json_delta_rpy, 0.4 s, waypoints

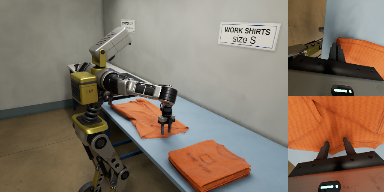R 352 -318 14, 0 0 -100, 99 -13 0, 45. L 264 291 41, -14 1 -99, 98 -12 -14, 3. Base. Camera -541 -1208 724, 58 74 -34, 79 -61 2

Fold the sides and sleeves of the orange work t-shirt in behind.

{"right": {"position": {"x": -0.1, "y": -0.1, "z": -2.8}, "rotation": {"roll": 0.0, "pitch": -0.3, "yaw": -0.1}, "grip": 0.42}, "left": {"position": {"x": -1.2, "y": 21.7, "z": -2.4}, "rotation": {"roll": 0.8, "pitch": 3.5, "yaw": 0.0}, "grip": 0.00}}
